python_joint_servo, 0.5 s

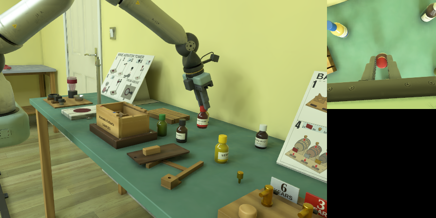R joints 38 47 15 78 -7 34 -13, 665 -314 123, 37 -7 -93, -19 -98 0, 22. Torso joints 520. Camera -11 -947 332, 60 77 -24, 79 -61 3
arm.servo_j([0.660, 0.826, 0.260, 1.367, -0.126, 0.599, -0.231])
arm.gripper.move(0.022)
torso.move(0.520)

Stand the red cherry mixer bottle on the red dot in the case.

arm.servo_j([0.716, 0.525, 0.326, 1.729, -0.080, 0.548, -0.264])
arm.gripper.move(0.000)
